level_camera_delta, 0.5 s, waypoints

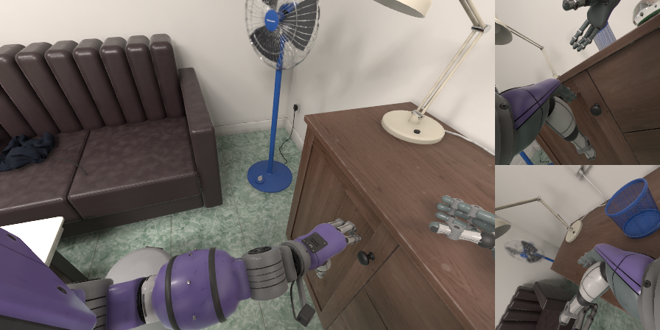R 322 318 229, -70 16 69, 70 31 64, 96, tips 15 -12 123, 21 106 124, 4 106 125, -13 107 122. L 203 504 253, 49 84 22, -68 53 -50, 96, tips 15 12 123, 21 -106 124, 4 -106 125, -13 -107 122. Camera 1208, 0 67 74, 100 0 0

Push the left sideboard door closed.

R500500500 L531501505501506500500t500500500i500500500m500500500
